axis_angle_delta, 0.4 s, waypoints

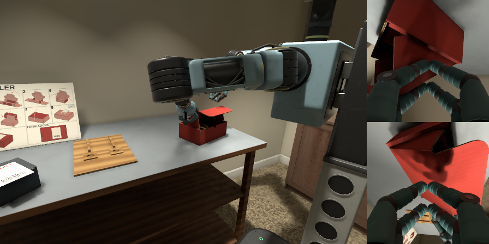R 460 -44 206, 22 34 -92, -94 33 -11, 0, tips 19 -8 131, 19 8 131, -19 7 131, -19 -8 131. L 484 112 128, 36 -67 -65, 78 59 -18, 0, tips 18 9 130, 19 -5 130, -19 -8 130, -19 5 130. Base. Camera -123 757 385, 68 -67 -30, -70 -72 2

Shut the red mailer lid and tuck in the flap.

right position: -2.2 7.8 0.5; rotation: -0.85 -0.06 0.53 26.0; gripper: 0.0; thumb: 0.0 1.6 -1.0; index: 0.0 -2.4 -1.6; middle: 0.0 -2.6 -1.7; ring: 0.0 2.5 -1.6
left position: 0.0 0.1 0.0; thumb: 0.0 -0.2 -0.1; index: 0.0 0.2 -0.1; middle: 0.0 0.3 -0.1; ring: 0.0 -0.4 -0.1
base: 0.0 0.0 0.0
